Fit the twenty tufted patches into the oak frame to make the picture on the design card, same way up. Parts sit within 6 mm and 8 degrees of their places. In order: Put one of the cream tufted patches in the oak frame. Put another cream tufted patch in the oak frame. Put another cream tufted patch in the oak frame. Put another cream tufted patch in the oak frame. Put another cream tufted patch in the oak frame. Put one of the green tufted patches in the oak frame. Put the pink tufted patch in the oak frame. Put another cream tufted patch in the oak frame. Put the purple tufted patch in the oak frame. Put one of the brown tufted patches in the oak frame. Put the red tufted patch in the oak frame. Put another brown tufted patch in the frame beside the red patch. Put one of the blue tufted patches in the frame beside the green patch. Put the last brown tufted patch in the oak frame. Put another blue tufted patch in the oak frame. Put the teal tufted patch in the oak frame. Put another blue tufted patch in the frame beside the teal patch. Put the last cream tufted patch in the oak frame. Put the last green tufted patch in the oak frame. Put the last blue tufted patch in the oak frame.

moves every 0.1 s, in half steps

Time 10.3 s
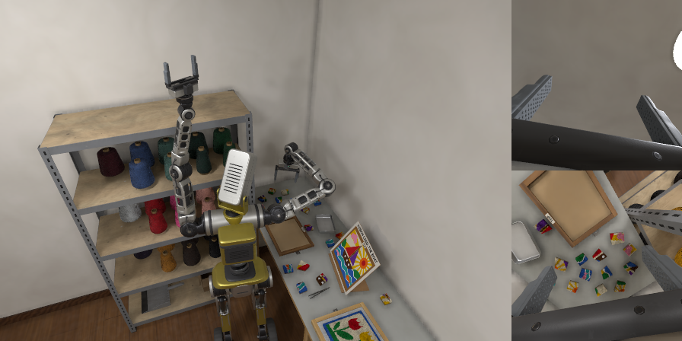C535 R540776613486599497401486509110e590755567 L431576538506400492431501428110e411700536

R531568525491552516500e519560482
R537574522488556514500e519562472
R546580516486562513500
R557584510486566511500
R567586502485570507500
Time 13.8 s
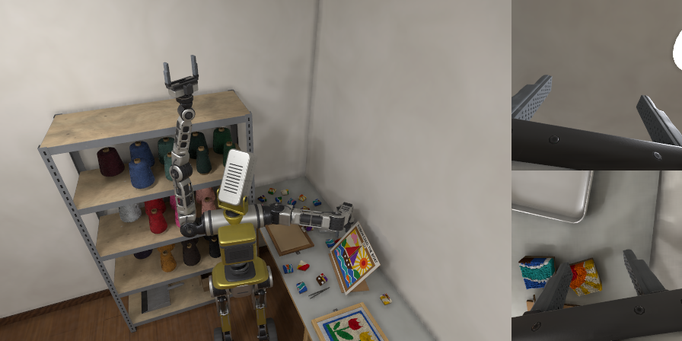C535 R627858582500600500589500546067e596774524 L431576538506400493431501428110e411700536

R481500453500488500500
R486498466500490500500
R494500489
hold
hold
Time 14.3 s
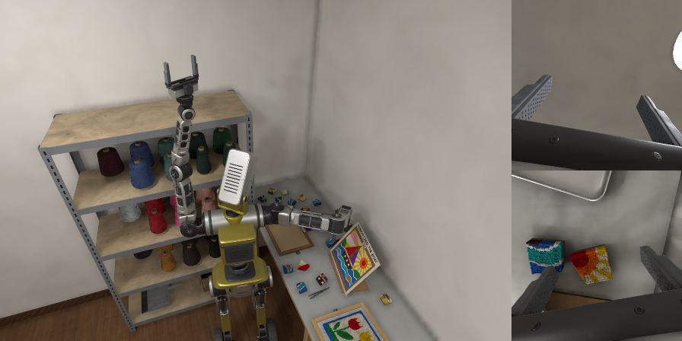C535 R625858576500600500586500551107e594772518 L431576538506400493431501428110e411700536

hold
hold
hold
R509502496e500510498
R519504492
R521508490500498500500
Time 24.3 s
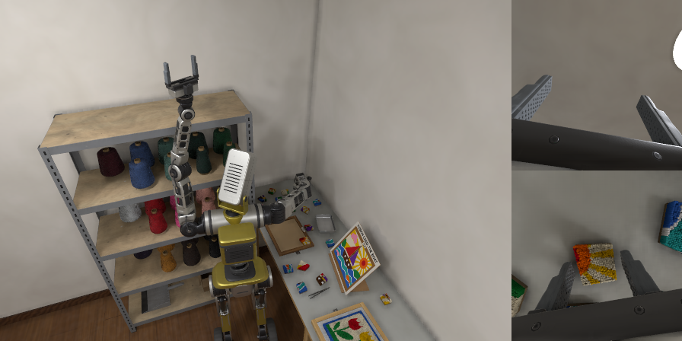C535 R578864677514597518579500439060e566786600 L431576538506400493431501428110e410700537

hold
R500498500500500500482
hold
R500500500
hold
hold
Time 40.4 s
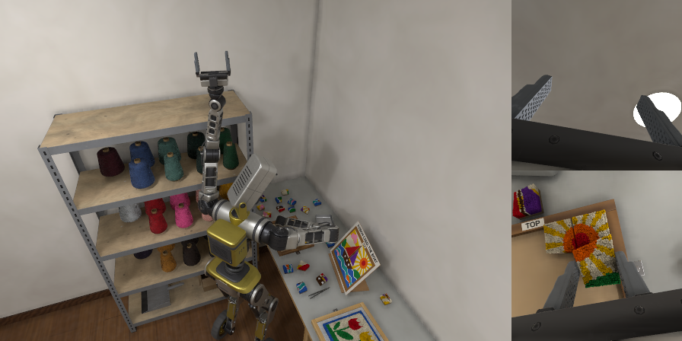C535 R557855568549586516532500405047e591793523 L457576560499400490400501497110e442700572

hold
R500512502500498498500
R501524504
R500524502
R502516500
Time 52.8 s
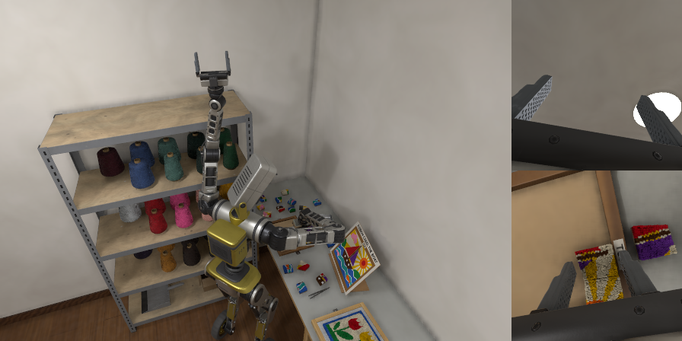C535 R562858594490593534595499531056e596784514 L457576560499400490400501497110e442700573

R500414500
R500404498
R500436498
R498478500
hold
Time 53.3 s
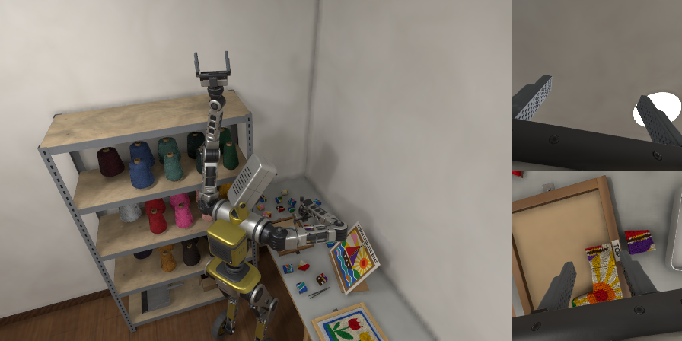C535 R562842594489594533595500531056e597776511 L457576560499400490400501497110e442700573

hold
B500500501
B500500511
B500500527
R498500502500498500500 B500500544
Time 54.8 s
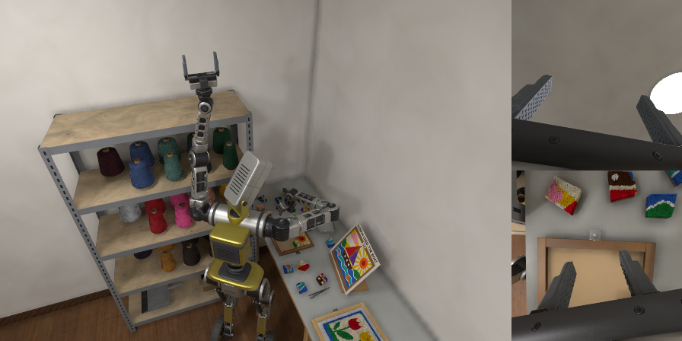C535 R539842615481594529583500556056e594776544 L446576555502400490404501471110e428700563

R486510513495510497518
R468520526489522494500
R448530540482536491500
R436536551478546490500
R429536556476548490500
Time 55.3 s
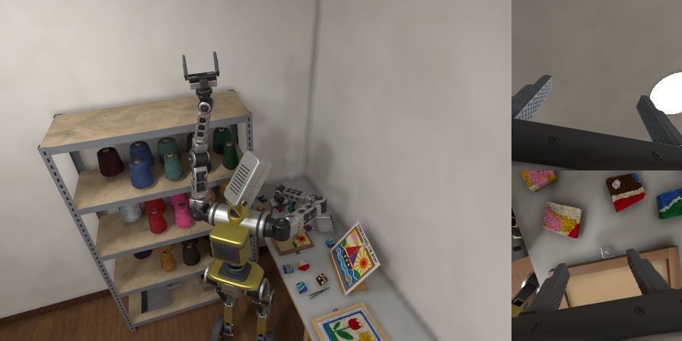C535 R527850625494598518596500528074e582779562 L446576555502400491404501471110e428700563

R429534554477546494500
R435534547477542496500
R446534538481536497500
R464528525488526500500
R480522512492516501500
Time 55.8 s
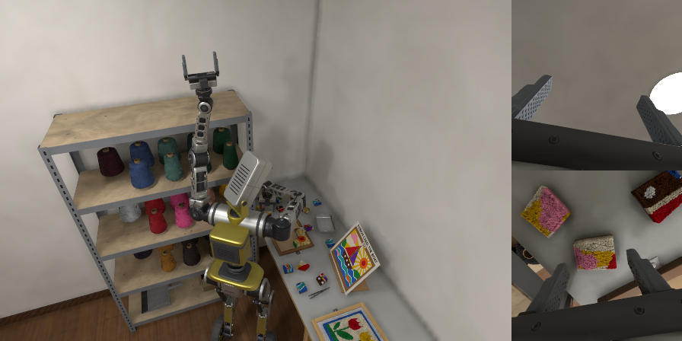C535 R512858636500600501600500495074e556786579 L446576555502400491404501471110e428700563

R493512505496508501500
R498504502
hold
hold
R502510500502502500496
R504520501
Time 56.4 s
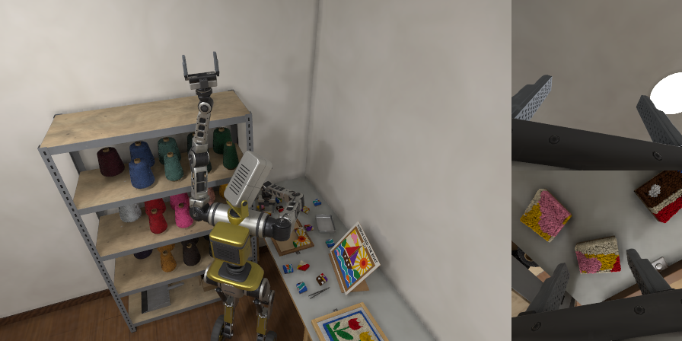C535 R512860636500600500600500492070e553787580 L446576555502400490404501471110e428700563

R502520500
R500512500
hold
hold
R500500500500502500482
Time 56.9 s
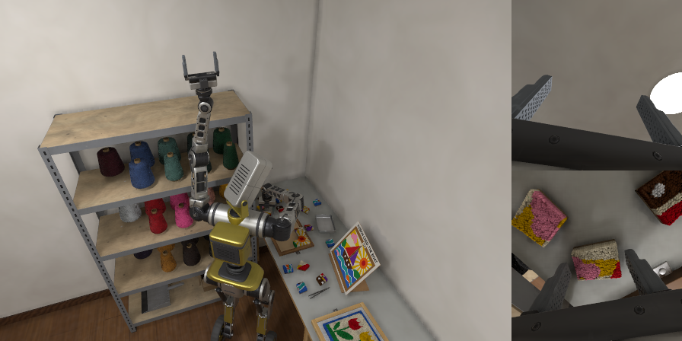C535 R512863636500600500600500492070e553789580 L446576555502400490404501471110e428700563

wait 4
R500500500500500500496
hold
hold
R500470500
R502444500500502500500
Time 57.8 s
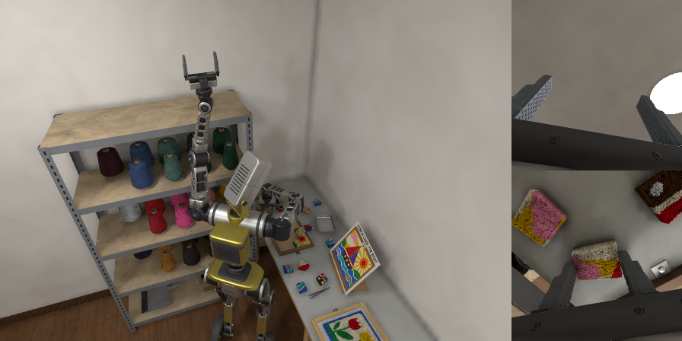C535 R512861636500600500600500491056e554787580 L446576555502400491404501471110e428700563

R513442492500514500500
R531454480500528500500
R560462462498546500500
R584472446498560500500e587474451
R596486435498564500500e593478440
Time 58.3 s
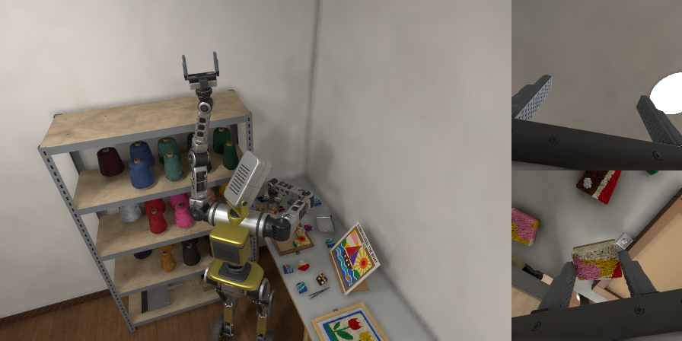C535 R524848628500600501591500459056e569779573 L446576555502400490404501471110e428700564

R599496433498566500500
R602500434498566500500
R600504437498564500500
R585514443498558500500
R569524453500548500500
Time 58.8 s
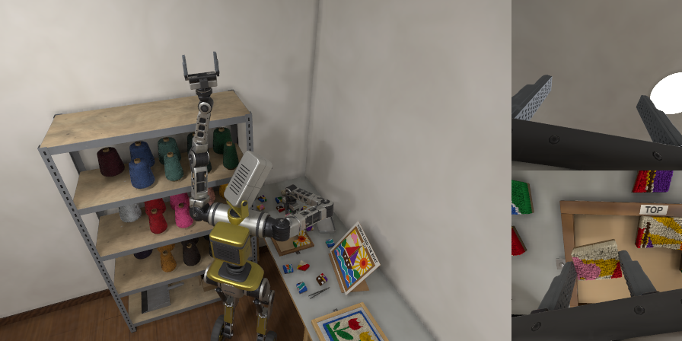C535 R551849611499600500551500414056e590778552 L446576555502400490404501471110e428700563

R547526469500534498500
R526524485498522498500
R511516494498510500500
R504506497500504500500
R500500500
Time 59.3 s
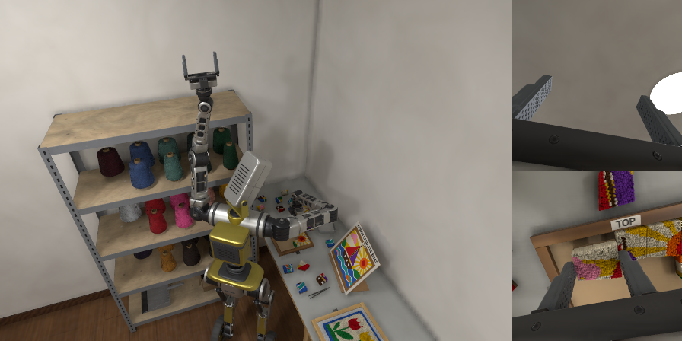C535 R558854606500600500533500406056e593780546 L446576555502400491404501471110e428700563

hold
hold
R500512500
R500522500502500498500
R500522498
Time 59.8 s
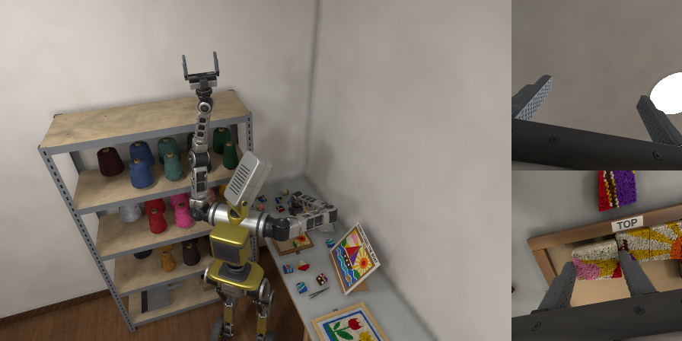C535 R558857606501600500533500406056e593781547 L446576555502400491404501471110e428700563

R500516500500500500500
R502514500493500497500
R502514500487500494500
R502510502487500496500
R502506502491500498500
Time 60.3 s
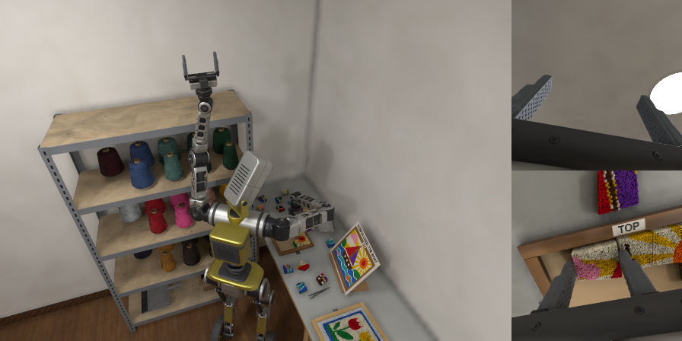C535 R558860606504600492533491406056e590783550 L446576555502400491404501471110e428700563

hold
hold
hold
R500500500500500500515
R500500500500500500510
hold
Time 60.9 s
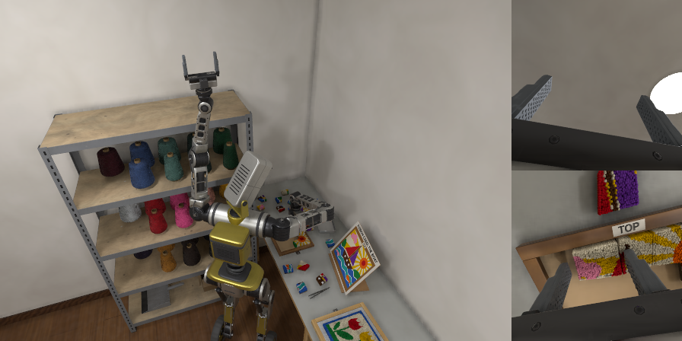C535 R558861606504600491533491406066e590783551 L446576555502400490404501471110e428700563

hold
hold
hold
R498480502511500504500
R497462505518498507500
R498460513513484506500
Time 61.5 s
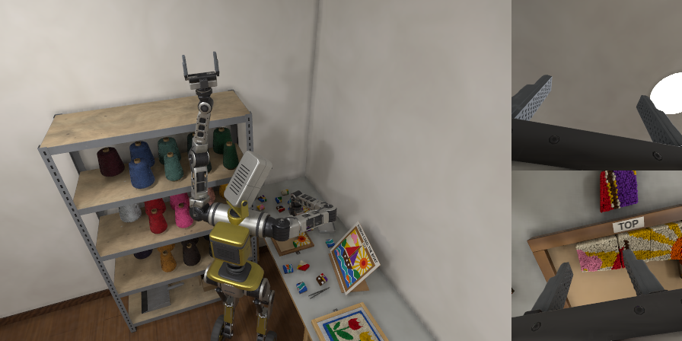C535 R558855607501600500536499407066e592781548 L446576555502400490404501471110e428700563

R498466523504466501500
R497468539500448500500e487480527
R496466558498432500500
R496480568498426500500
R495498572500424500500
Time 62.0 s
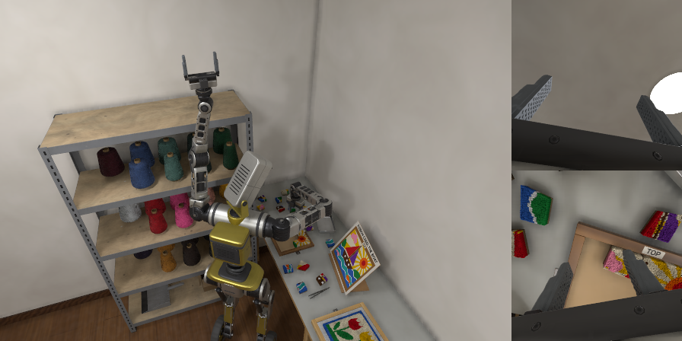C535 R557848621500600500581500441066e587777556 L446576555502400490404501471110e428700563

R495514574500424500500
R495522572500424500500
R495528572502424500500
R497530570502426500500
R497528560500434500500
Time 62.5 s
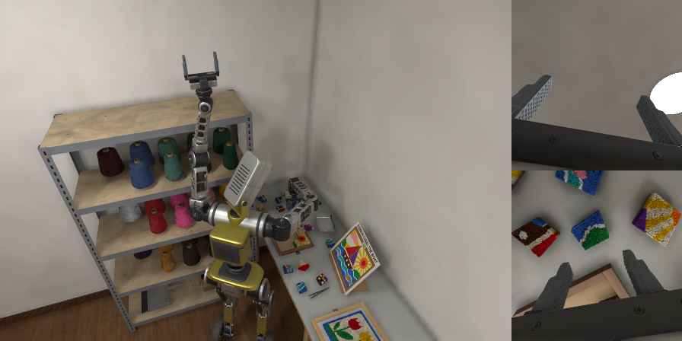C535 R556855641500600500600500509066e572783571 L446576555502400491404501471110e428700563

R497528547500444500500
R498524533502458500500
R501520516502472500500
R501512508
R500504502
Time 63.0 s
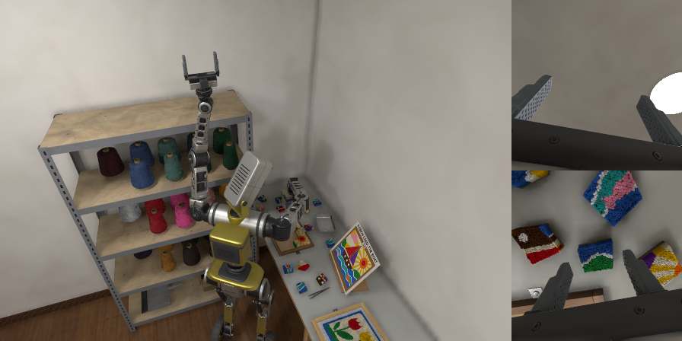C535 R556860647500600500593501536066e560787577 L446576555502400490404501471110e428700563

hold
hold
R502512500500500498495
R502522500
R500520500
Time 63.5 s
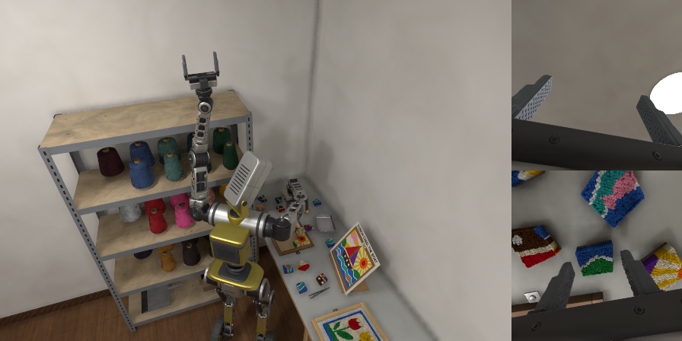C535 R556862647500600500593500536061e559789577 L446576555502400491404501471110e428700563

R500510502
R500506500
hold
R500500500
R500500500500500500482
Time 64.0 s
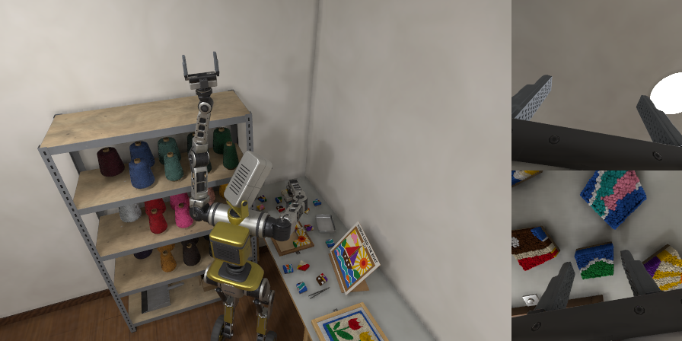C535 R556864647500600500593500536061e558789577 L446576555502400490404501471110e428700563

hold
R500500500
R500500500500500500495
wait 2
R500470500
R500442498500498502500
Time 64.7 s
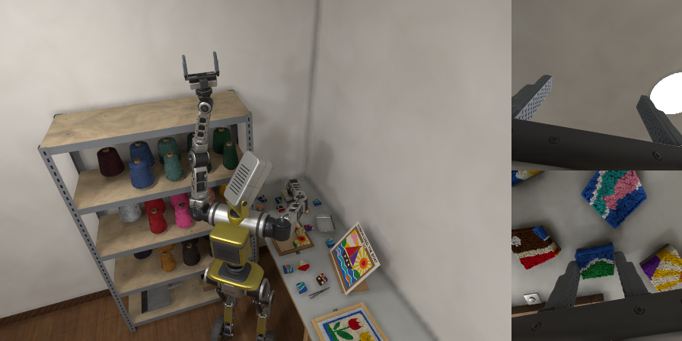C535 R556861647501600500593500536045e560788577 L446576555502400491404501471110e428700563

R499440484500488502500
R495454464500474500500
R495466440500462500500
R491474418498454500500
R488484401498450500500
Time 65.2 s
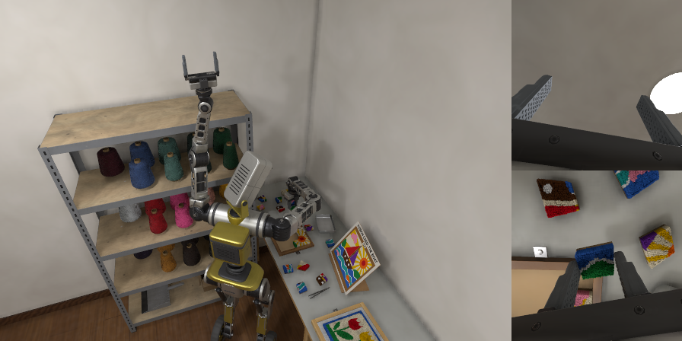C535 R554849634501600501580499560045e577780567 L446576555502400490404501471110e428700563

R487494388498444500500
R486500381498440502500e561484426
R485500377498438500500
R485500377496438501500
R486502379496438501500
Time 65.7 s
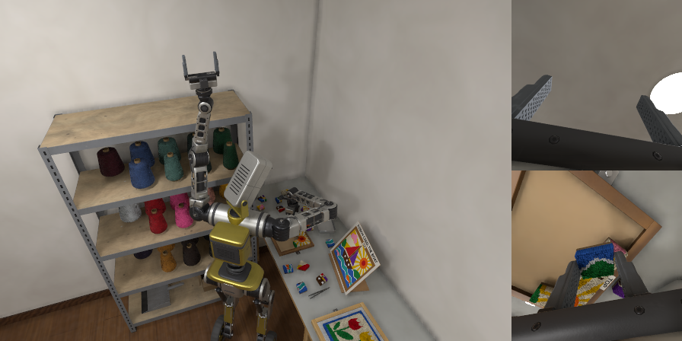C535 R551848602500600501535499594045e593776546 L446576555502400490404501471110e428700563

R486502379498438500500
R487502376498438500500
R487508386498442500500
R488518405498450500500
R491526430498462500500
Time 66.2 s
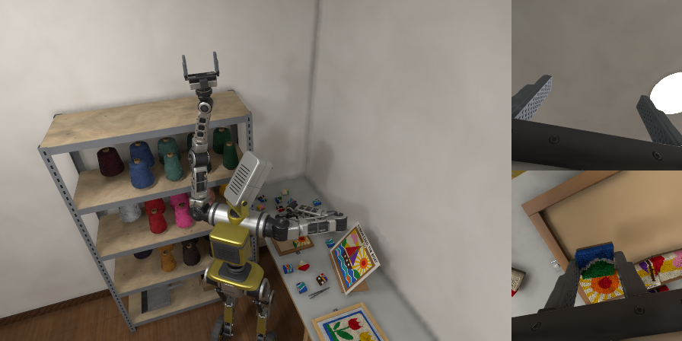C535 R547850571500600501481499598045e600777525 L446576555502400490404501471110e428700563

R496528456498474500500e504504479
R498520478500484500500
hold
hold
R500500500498500500500
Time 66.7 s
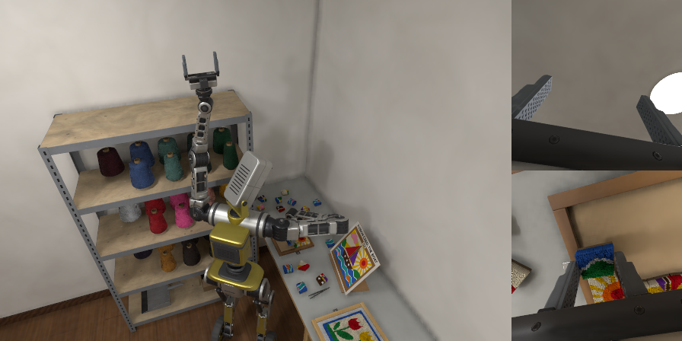C535 R546854564500600500468500595045e601778522 L446576555502400490404501471110e428700563

hold
hold
R502514502500500498500
R502528502499502496500
R502526500
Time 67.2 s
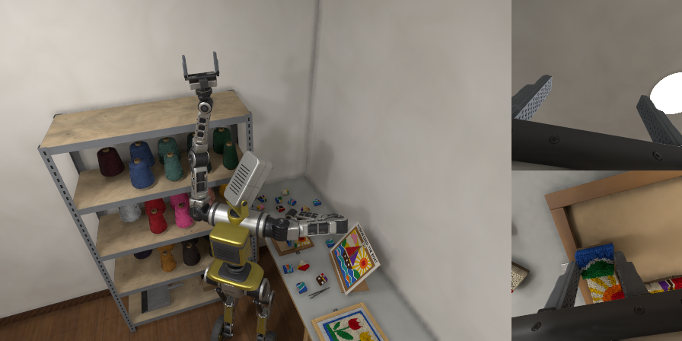C535 R546857565501600499468501595045e601779524 L446576555502400490404501471110e428700563

R502516500
R502516500
R504518499
R504512497
R502508498
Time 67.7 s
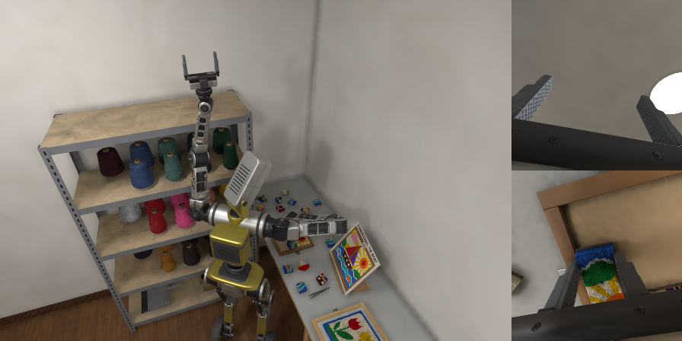C535 R547861564502600499469501595045e600781524 L446576555502400491404501471110e428700563

hold
hold
hold
R500500500500500500500
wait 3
R500500500500500500514
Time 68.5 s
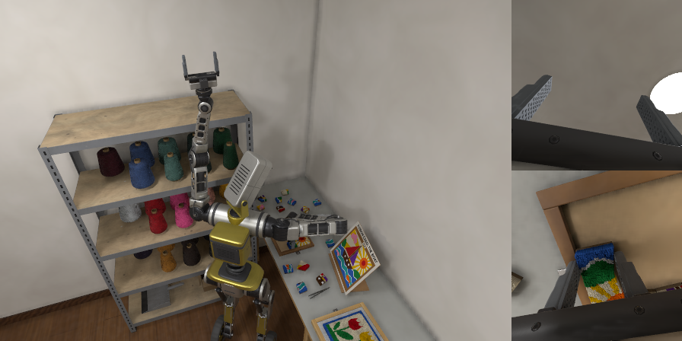C535 R547861564501600500469501595048e600781524 L446576555502400491404501471110e428700563

R500500500500500500510
hold
hold
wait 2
R500478500
R502458502
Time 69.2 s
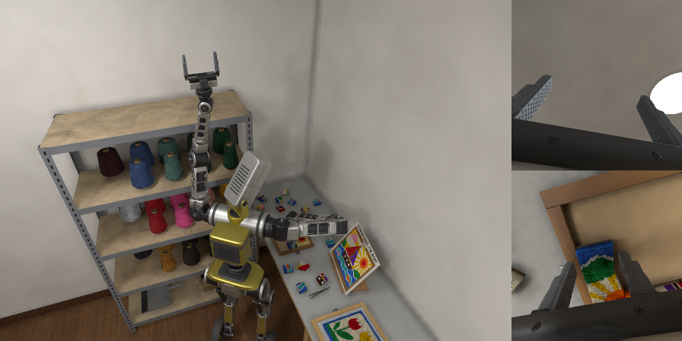C535 R547858564501600500469501595055e601780523 L446576555502400491404501471110e428700563

R511454504502508502500
R524460510502518502500
R549466521500528500500
R573470529498536500500
R583472531500538500500
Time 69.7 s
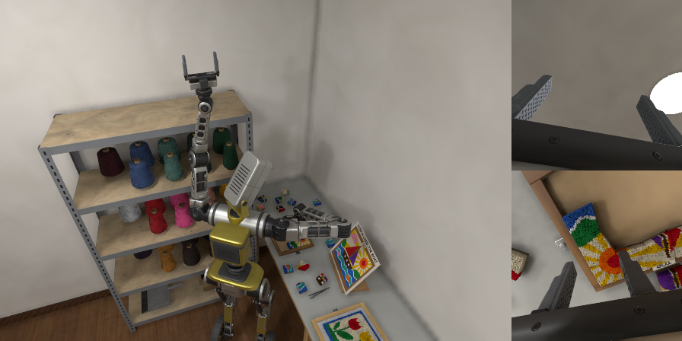C535 R560848569500600500492500600055e602776515 L446576555502400490404501471110e428700563

R583474531500538500500
R573474529500534500500
R560474526500528500500
R544480518500522500500
R528486511500514500500
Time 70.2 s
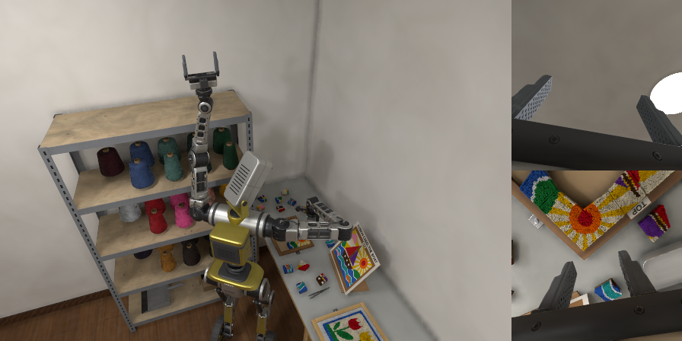C535 R577841576500600500519500598055e602774510 L446576555502400491404501471110e428700563

R513492506500506500500
hold
hold
B500500501
B500500510
B500500527
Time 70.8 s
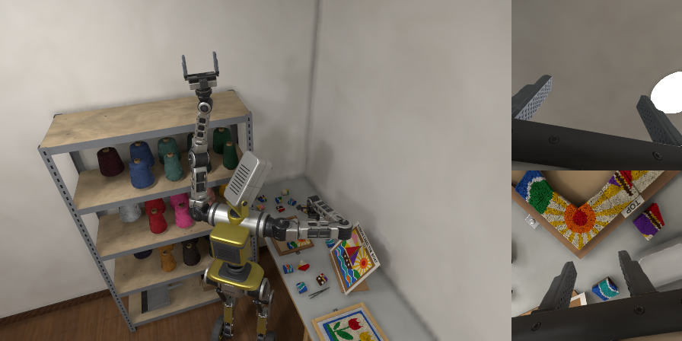C535 R576841579500600500519500598055e602774511 L445576554502400490405501469110e428700562

L498500500 B500500544
R498500502 B500500555
B500500559
B500500556
B500500547
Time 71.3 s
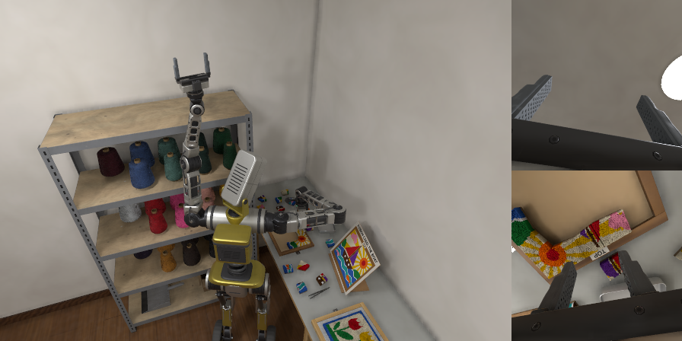C535 R561841599500600500498500600055e601774538 L438576548504400491413501450110e420700553

B500500531
B500500513
R502500498
hold
hold
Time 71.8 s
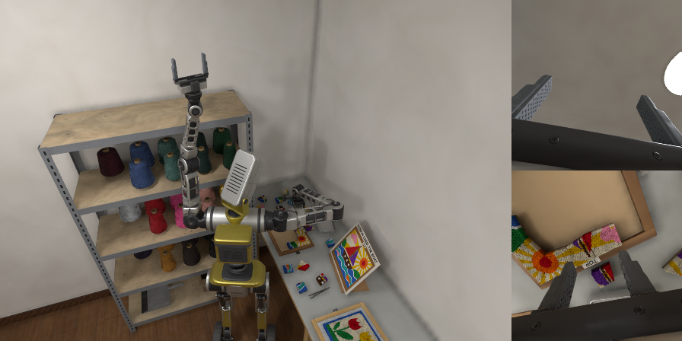C535 R558841602500600500494500600055e599774545 L437576547504400491415501447110e418700550

R500500500
hold
hold
R483506515500510500508
R461512534500520500500
R440518552500530500500
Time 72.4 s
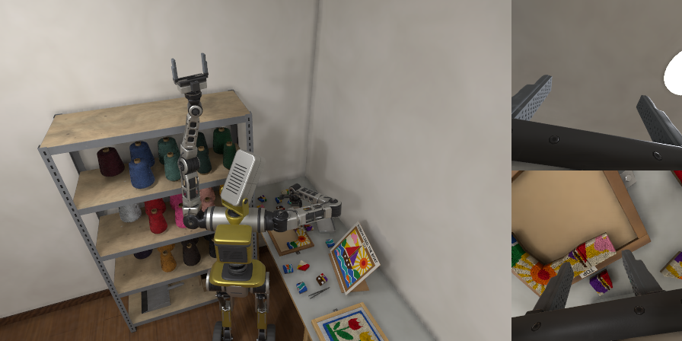C535 R553843608500600500505500600063e598774550 L437575547504400491415501447110e418700550

R425524565500540500500
R419526570502544500500
R420524572502544500500
R418514572500544500500
R416504573500542500500e426504581
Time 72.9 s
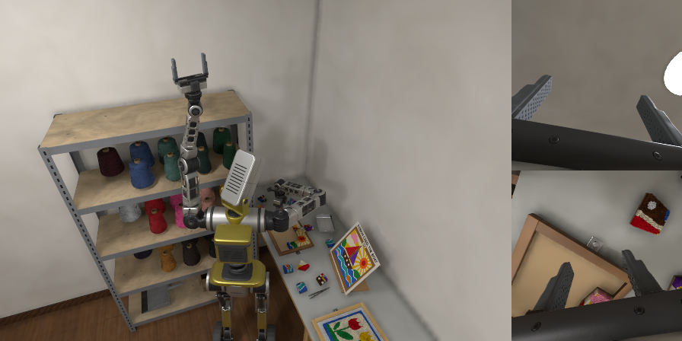C535 R530848627500600499545501589063e583778576 L437575547504400491415501447110e418700550

R416502573502542500500e420502574
R418506574502544502500e417508566
R420520572502544502500
R423532567502542500500
R432536559502538500500
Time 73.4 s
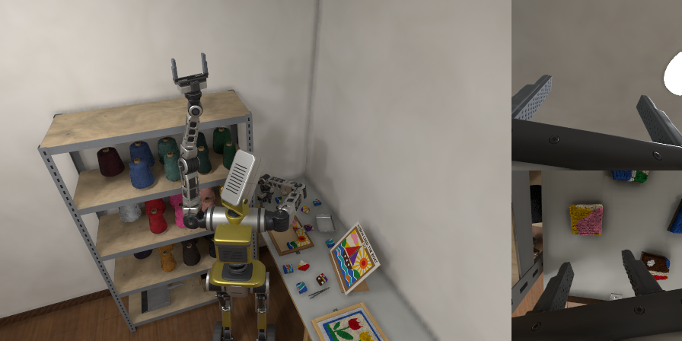C535 R508853647500600499577500564063e558781594 L437576547504400491415501447110e418700550

R444534549502532500500
R463530533502522500500
R481524520502514500500
R495514507500508502500
R500504502
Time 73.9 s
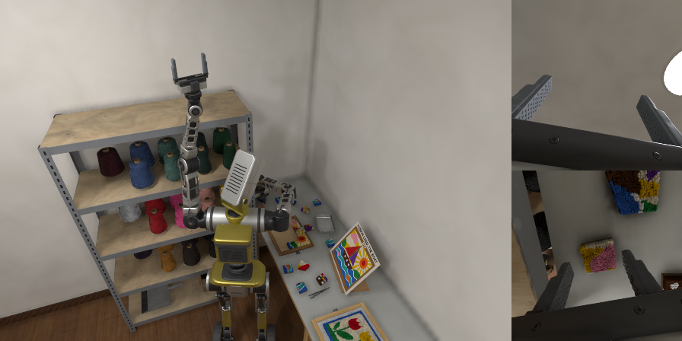C535 R501859653500600500586501551063e544786598 L437576547504400491415501447110e418700550

hold
hold
R502512502502500498495
R504522501502502498500
R502520500
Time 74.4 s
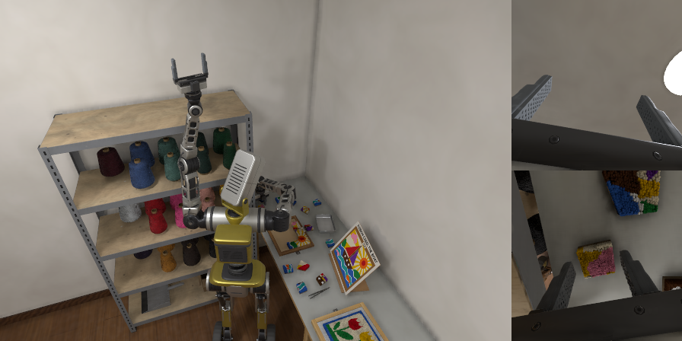C535 R501862653500600500587499550058e543788598 L437576547504400491415501447110e418700550

R500512500
R500506500
hold
hold
R500500500500500500482
hold
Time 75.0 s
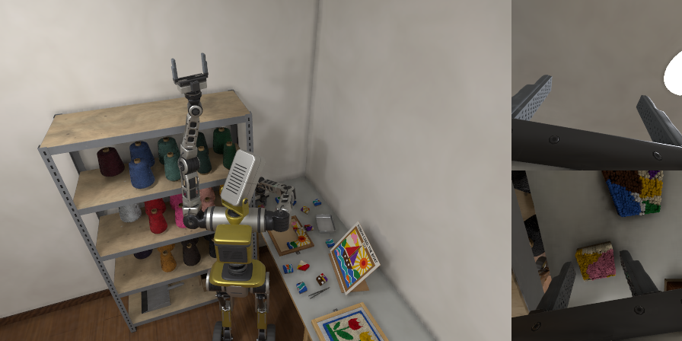C535 R501864653500600500587499550056e543788598 L437576547504400491415501447110e418700550

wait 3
R500500500500500500496
hold
hold
R500470500
R502444500498502502500
R513442494498518502500
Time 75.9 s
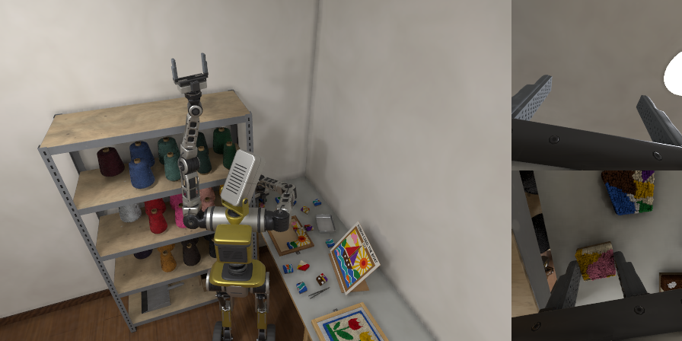C535 R501857653500600500587500549044e545785598 L437576547504400491415501447110e418700550

R527454481500538500500
R554464463500558500500
R578470449498574500500
R591482442498582500500
R595496440498584500500
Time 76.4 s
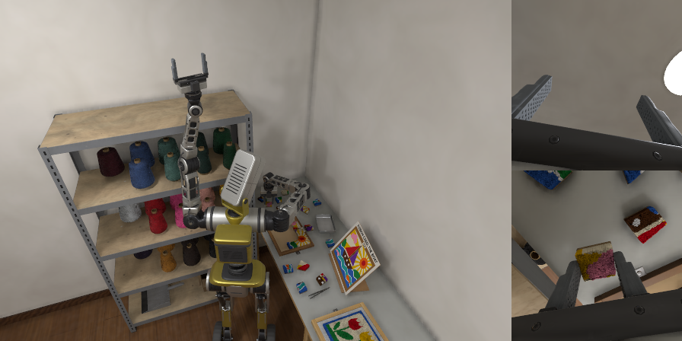C535 R518848643500600501600500494044e566779590 L437576547504400491415501447110e418700550

R596502437498584500500
R596502435498584500500
R594502436498582498500
R593506440498580498500e563490425
R582516448498574500500
